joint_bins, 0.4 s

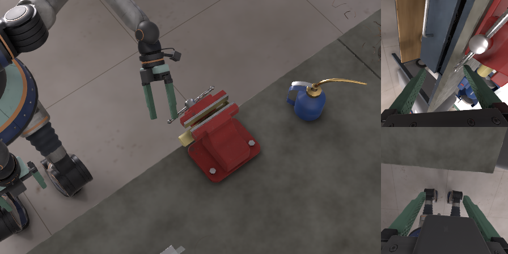R joints 115 9 -90 82 -66 97 -106, 411 9 999, 0 0 -100, 0 -100 0, 80. L joints 111 126 -122 121 106 -38 -96, 354 427 824, 73 -34 -59, 68 37 64, 80. Torso joints 236. Camera 1016 77 2232, -37 25 -90, 60 80 -3

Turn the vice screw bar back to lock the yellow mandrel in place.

128 127 128 127 128 128 128 255 130 127 119 125 129 133 123 255 128
